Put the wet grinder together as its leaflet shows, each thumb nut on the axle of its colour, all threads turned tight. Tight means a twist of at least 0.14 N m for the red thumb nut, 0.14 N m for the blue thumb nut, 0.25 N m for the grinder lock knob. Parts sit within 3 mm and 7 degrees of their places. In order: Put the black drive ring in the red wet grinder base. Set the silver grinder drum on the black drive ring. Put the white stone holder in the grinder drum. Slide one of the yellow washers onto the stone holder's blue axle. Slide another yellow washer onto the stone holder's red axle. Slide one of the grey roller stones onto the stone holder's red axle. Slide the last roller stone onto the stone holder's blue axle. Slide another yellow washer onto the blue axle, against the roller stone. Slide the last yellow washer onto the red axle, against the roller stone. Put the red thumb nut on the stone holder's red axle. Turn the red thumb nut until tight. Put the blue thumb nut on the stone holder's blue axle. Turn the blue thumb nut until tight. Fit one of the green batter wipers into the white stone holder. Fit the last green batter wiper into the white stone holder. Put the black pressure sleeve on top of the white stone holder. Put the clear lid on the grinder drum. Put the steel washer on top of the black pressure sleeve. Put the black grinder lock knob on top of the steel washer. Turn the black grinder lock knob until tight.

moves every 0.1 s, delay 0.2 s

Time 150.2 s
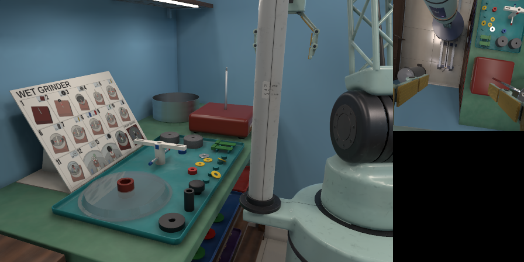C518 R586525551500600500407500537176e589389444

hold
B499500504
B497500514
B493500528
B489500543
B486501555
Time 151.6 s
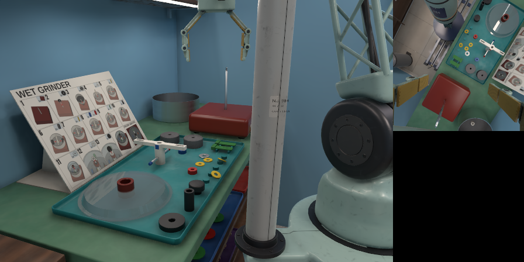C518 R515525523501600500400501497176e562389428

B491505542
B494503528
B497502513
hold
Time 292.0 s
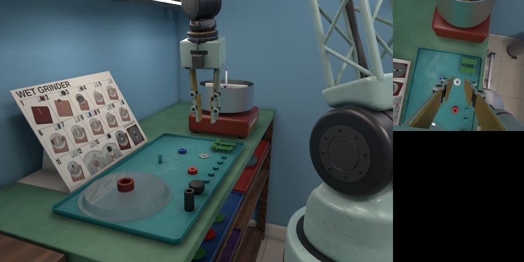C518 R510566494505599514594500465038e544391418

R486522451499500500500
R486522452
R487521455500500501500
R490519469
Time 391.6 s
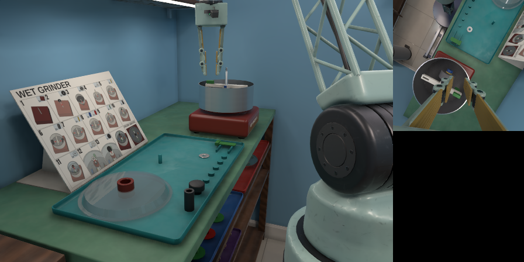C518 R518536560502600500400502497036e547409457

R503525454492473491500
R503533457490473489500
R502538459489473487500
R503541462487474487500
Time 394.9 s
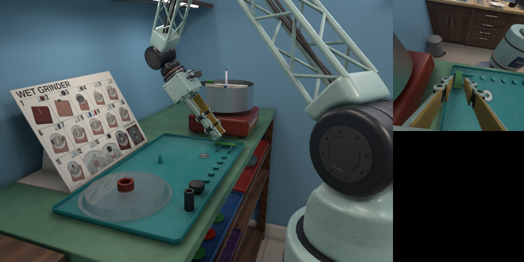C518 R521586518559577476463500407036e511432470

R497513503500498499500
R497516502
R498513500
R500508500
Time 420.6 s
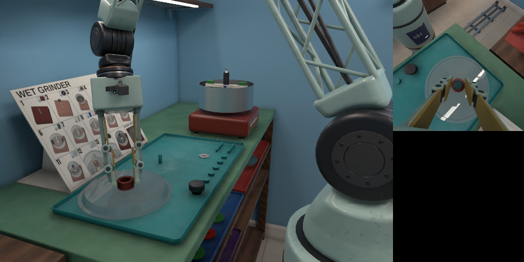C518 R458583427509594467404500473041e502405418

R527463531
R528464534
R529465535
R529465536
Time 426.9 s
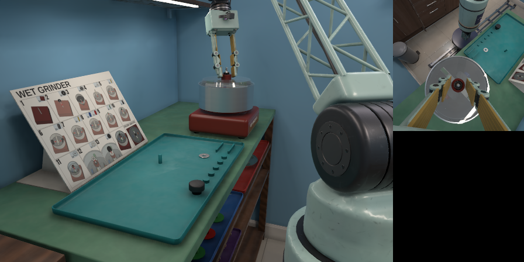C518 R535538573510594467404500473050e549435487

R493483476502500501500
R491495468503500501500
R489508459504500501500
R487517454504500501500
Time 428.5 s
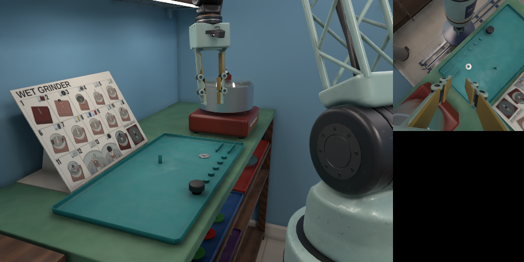C518 R516556511505599488404501473045e546398436

R492542468503500502500
R492540471503500502500
R494533480502500502500
R497522489
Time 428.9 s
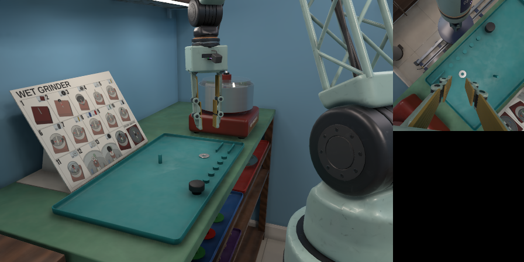C518 R512573497503600493404501473045e541398434

R499511496500500501500
hold
hold
hold
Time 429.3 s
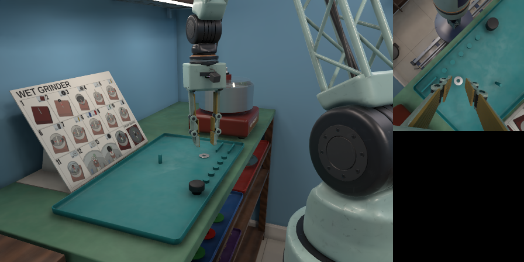C518 R510583491502600495404500473045e538400437

hold
R500507500
R500515500
R500520500
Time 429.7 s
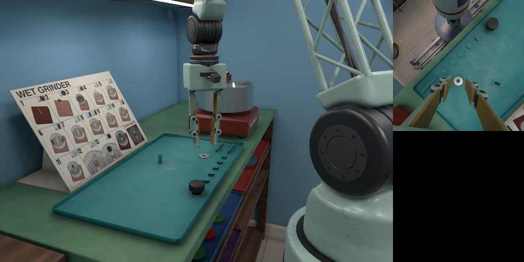C518 R510583491501600495404500473045e538400437

R500520499
R500517499
R500514500
R500507500
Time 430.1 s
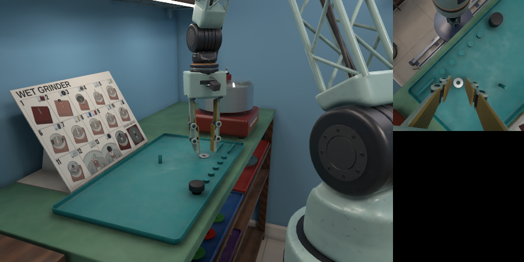C518 R510590491501600494404500473045e535404443

hold
R500501500501500500490
R500501500500500500488
hold
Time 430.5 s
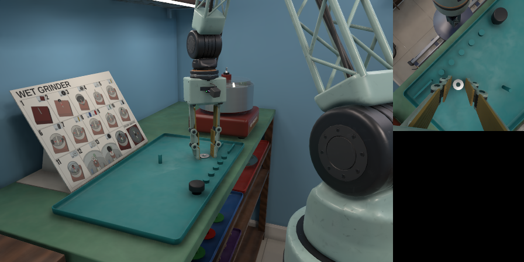C518 R510594491501600495404500473045e534405445

hold
hold
hold
R500487500500500500497
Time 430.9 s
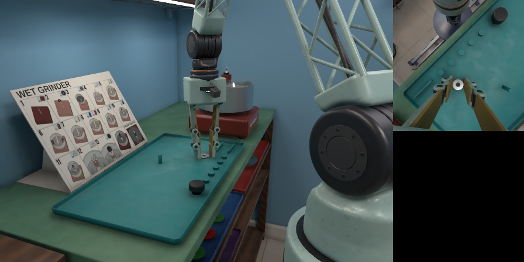C518 R510594491501600495404500473035e534405445

R500472501
R501456502
R501451505
R503449509
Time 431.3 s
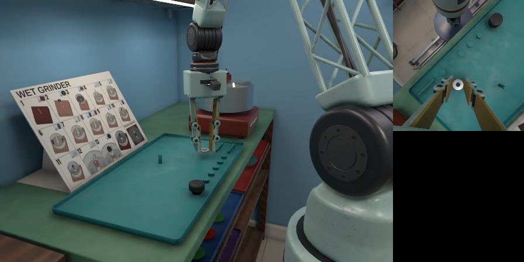C518 R510586491501600495404500473035e536403441

R504451514
R506455520
R507458525
R508463531
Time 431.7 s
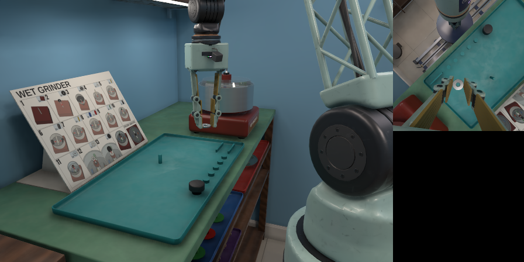C518 R511566495501600496404500473035e544395428

R510467535
R512470540
R513473545
R514477550
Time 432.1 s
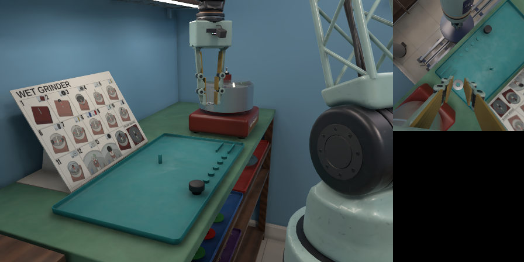C518 R515551508501600495404499473035e549393426

R515480552
R516480554
R516481555
R516481556
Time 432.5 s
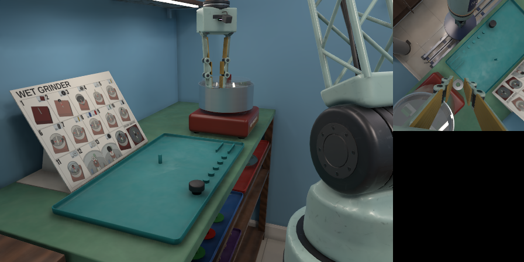C518 R521541528501600494404499473035e551396434

R516481555
R516481554
R516481554
R515482552
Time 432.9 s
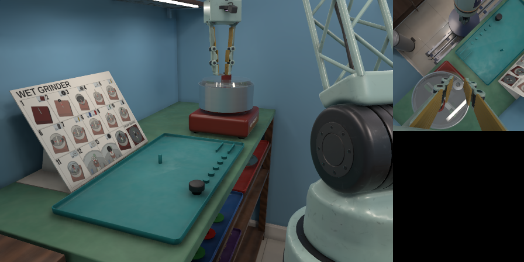C518 R528532550501600493404499473035e553403447

R514485547
R509495532
R505504518
R502506506
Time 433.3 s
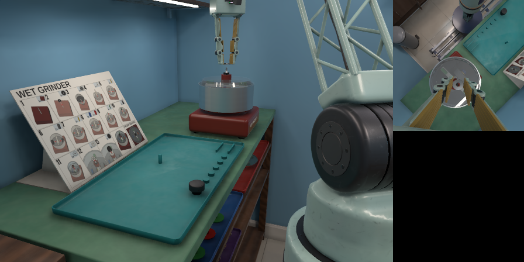C518 R535525570501600493404499473035e555411461

hold
R500500500
hold
hold
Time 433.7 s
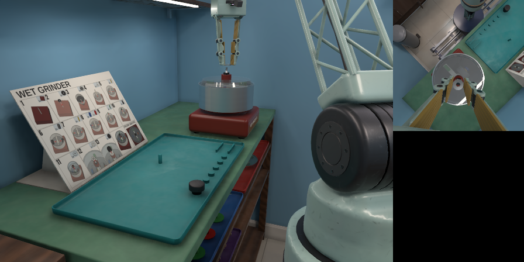C518 R536527572501600494404500473035e555413464

hold
R500504499
R499508499
R499512499
R500513500
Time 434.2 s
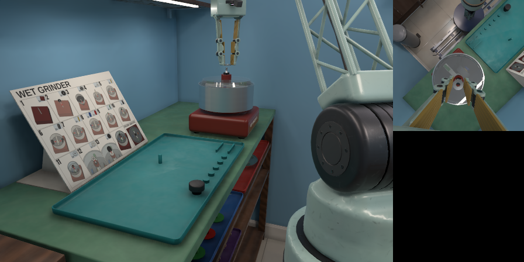C518 R535527572501600495404500473035e555413464

R501512500
R500510500
R500507500
R500503500
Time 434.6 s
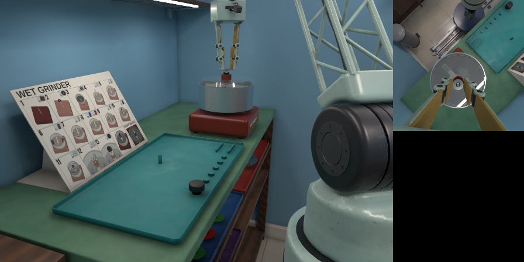C518 R535532572501600495404500473035e554414465

hold
hold
R500500500500500500511
hold
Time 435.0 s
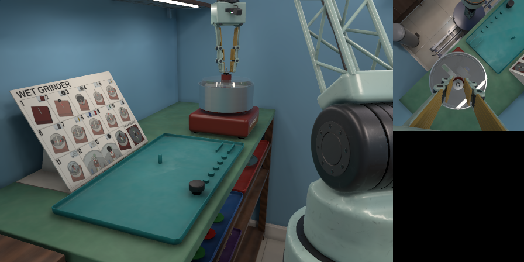C518 R535534572501600495404500473035e554414465

hold
hold
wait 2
R499490498
R498482494500499500510
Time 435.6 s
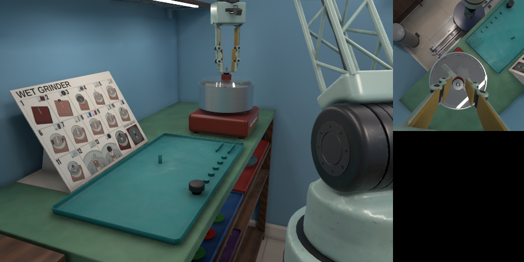C518 R535534572501600495404500473046e554414465

R496484482500498500500
R494495470500496499500
R491507456499495499500
R490513449499494499500
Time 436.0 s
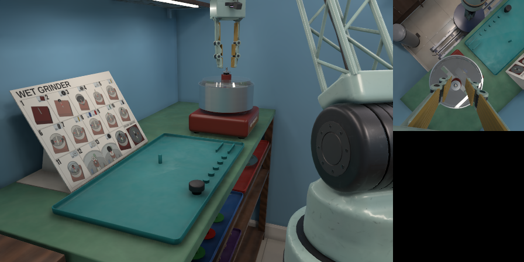C518 R534529567501600495404500471050e554411462

R489518446498494499500
R489517445498494499500
R488517445497493499500
R489517445497493499500
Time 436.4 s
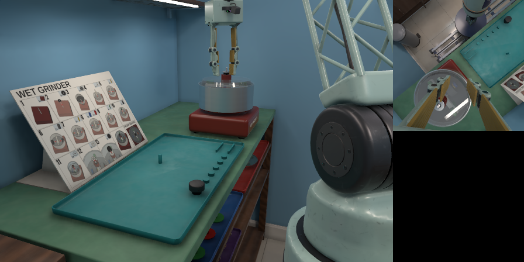C518 R529535546504600495407501463056e553403448

R488518446497493499500
R489518445497494499500
R488517445497494499500
R489518445497494499500
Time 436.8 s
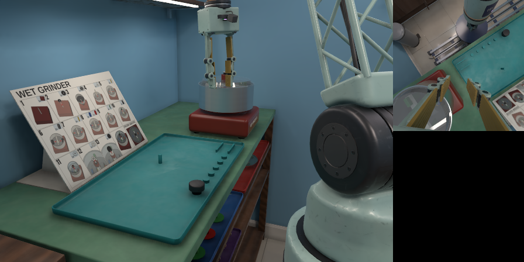C518 R524543524506600494411503454056e551397435

R488518446497494499500
R488518446496494499500
R488517446496493500500
R489517446496493500500
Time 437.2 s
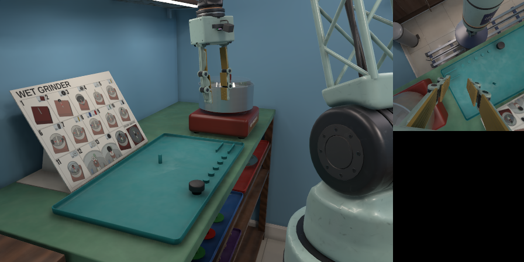C518 R519550501509599493416504446056e549392424

R489518445496494500500
R488518446496494500500
R488518446497494500500
R488518445496494500500
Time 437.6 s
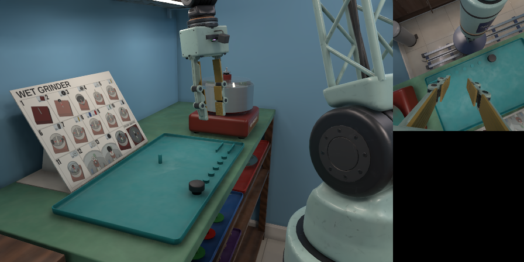C518 R514558479511599491422504438056e546390415

R489518445496494500500
R489518446496494500500
R488518446496494501500
R488519447496494501500
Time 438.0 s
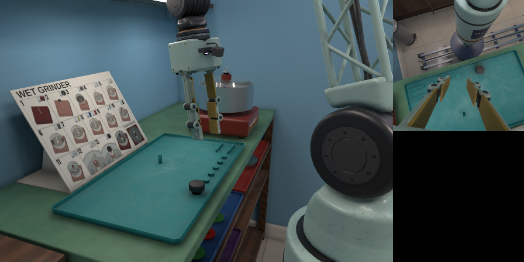C518 R509565457514599491428504431056e542389408

R490523454496495501500
R491528464495495501500
R495528480495496501500
R498523492
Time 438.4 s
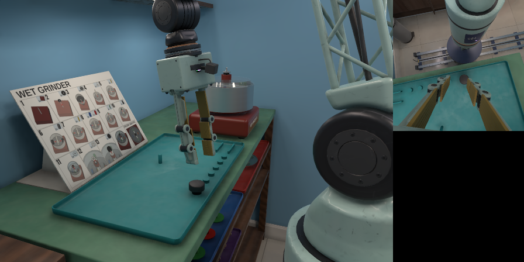C518 R504574436516598490434503425056e535389404

R499513499
hold
hold
hold
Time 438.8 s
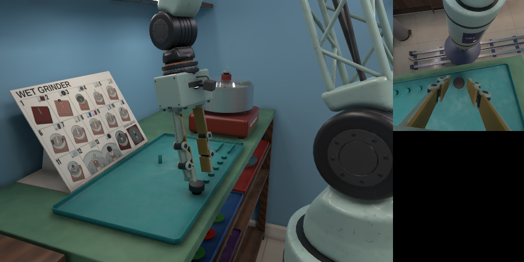C518 R503582433516598487436501423056e527393409

hold
hold
R498510500
R497520499
R497525499500499499500
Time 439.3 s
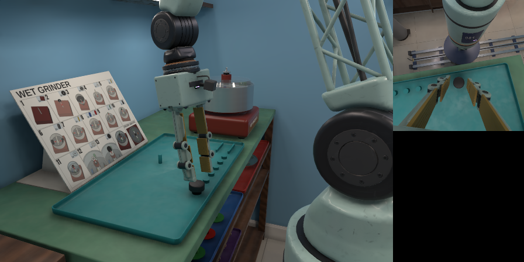C518 R503582433516598487436500423056e527393410

R499520499
R500512500
hold
hold
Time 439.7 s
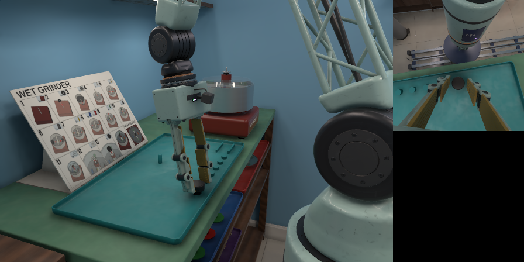C518 R502591432517598487437500422056e519397416

hold
hold
R499500500500500500477
hold
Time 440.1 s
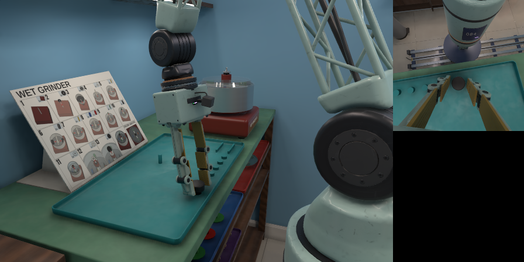C518 R502592432516598487437500422056e518398417

R500500500
hold
hold
hold
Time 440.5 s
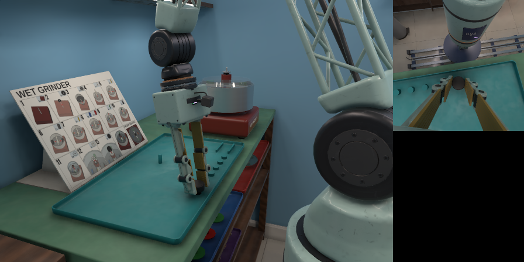C518 R502592432516598487437500422041e518398417

hold
R500500500500500500490
hold
hold
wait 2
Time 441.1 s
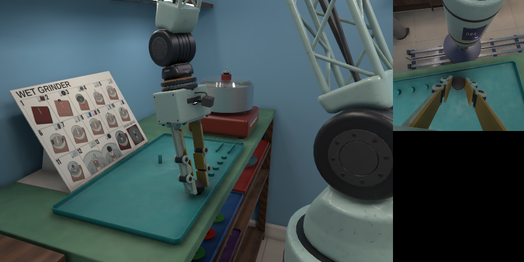C518 R502592432516598487437500422040e518398417

R500489503
R501478509500499500500
R505471523500497501500
R508473538500495500500
R511475549500494499500
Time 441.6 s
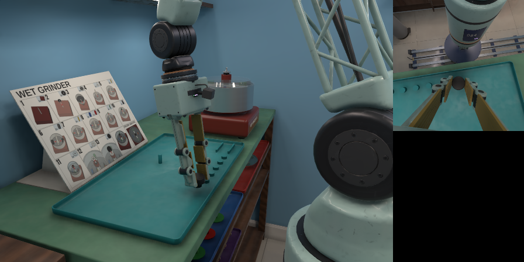C518 R503586435516598487438500422040e522396414

R511477553501493499500
R511477554502493498500
R511476554503493498500
R511477554503493498500
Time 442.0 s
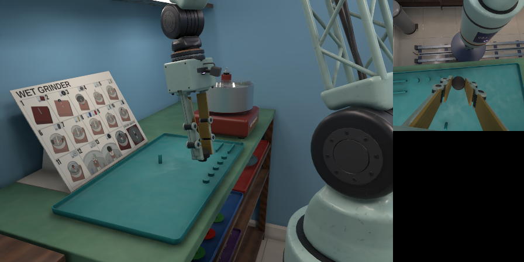C518 R507575454515598487445497417040e533393416

R512477554503492499500
R511477554502492499500
R511477554502492498500
R511477555502493498500
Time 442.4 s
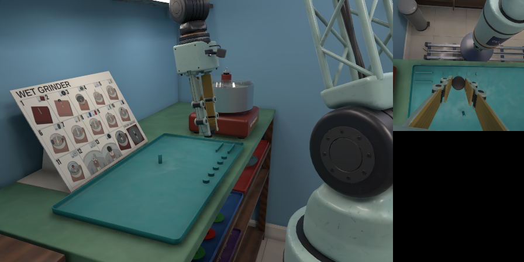C518 R512566476516598489453498412040e539393420

R512477554502493498500
R512477554502493499500
R511477554502492499500
R511477555502492499500
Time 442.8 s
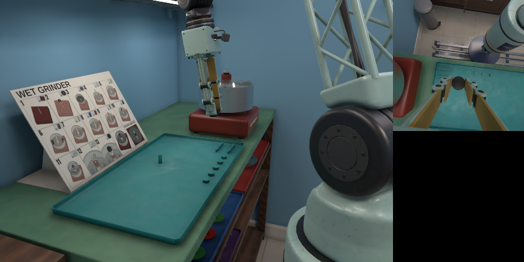C518 R517556498517598491462498407040e542394426

R511478554502493499500
R511478554502493498500
R511477554502493498500
R511477554502493499500
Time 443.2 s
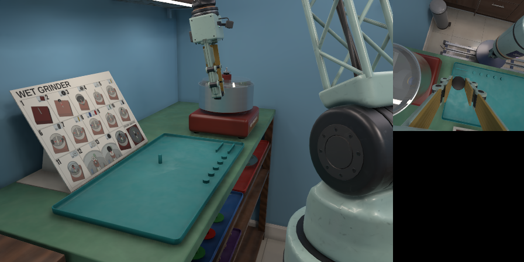C518 R522546520518598493472498404040e544397434

R512477555502493499500
R512477554502492499500
R511478554502492499500
R511477554502493499500
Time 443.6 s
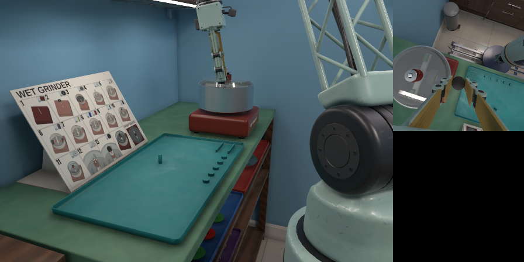C518 R527536541519598494481498402040e546402444

R511478554502493499500
R511479551502493498500
R510483546502494498500
R507492532502496499500
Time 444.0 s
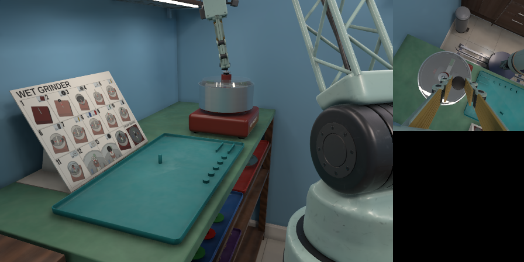C518 R532527563519598496492498400040e547408455

R503503517
R501505505
R500503502502499499500
hold
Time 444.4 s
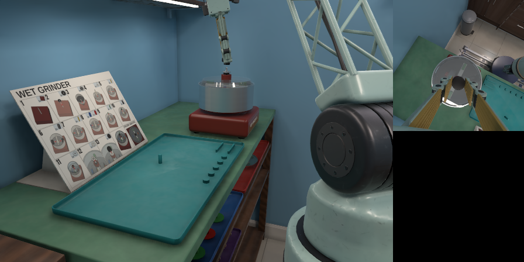C518 R534524574520598498496499400040e547415464

R500500500
hold
hold
R500504500
R500508500
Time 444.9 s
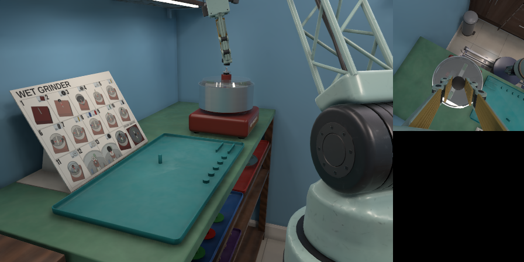C518 R534525574521598499497500400040e547414464

R500511500
R499509500
R500508500
R500507500
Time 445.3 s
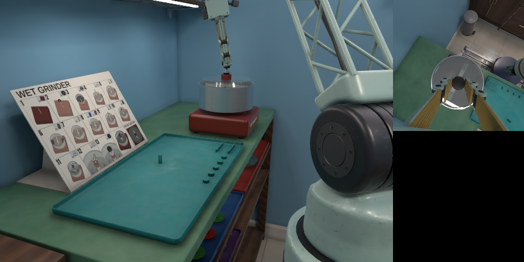C518 R534528574521598499497500400040e546415464

hold
R500502500
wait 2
R500502500501508501500
R500502500501517501500
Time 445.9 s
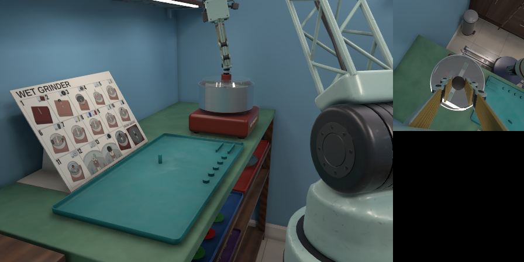C518 R534530574521598499497500400040e546415465

R500502500501527501500
R500502500501534501500
R500502501500537501500
R500501501500535500500
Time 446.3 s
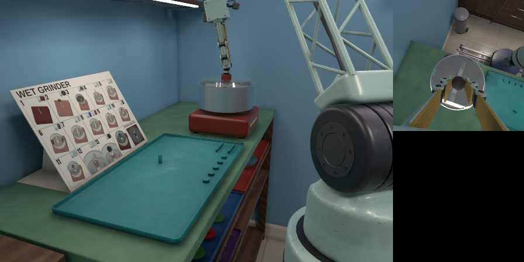C518 R534530574520598495475500403040e546417468

R500501500500527499500
R500501500500519499500
R500501500500510499500
hold
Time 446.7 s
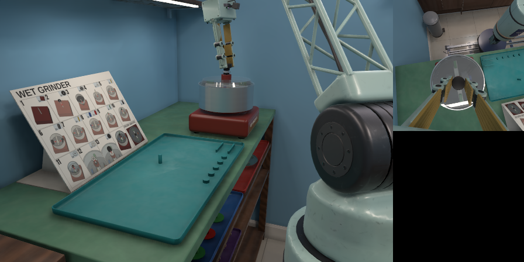C518 R535530574515598486434499425040e548422473

hold
R500501500500501500510
R500501500500501500507
hold
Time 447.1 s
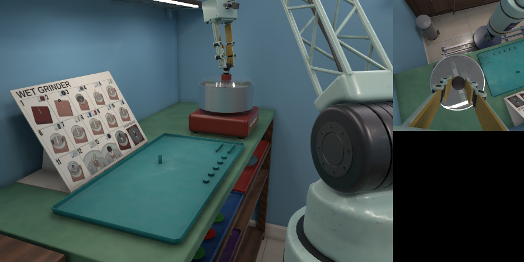C518 R535530574514598485427500431040e548422475

hold
R500500500
hold
hold
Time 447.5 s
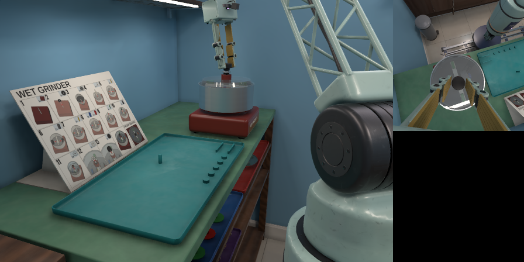C518 R534530574514598484427500432047e548423475

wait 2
R503500497505500504500
R506500494510500509500
R509497491512500511500
R506498495510500510500
R505499499506500506500
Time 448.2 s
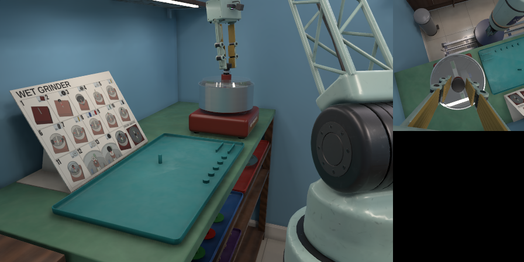C518 R536530573507599493427500432047e551418469

R504499504
R493501512
R484501518
R483501512500500500500
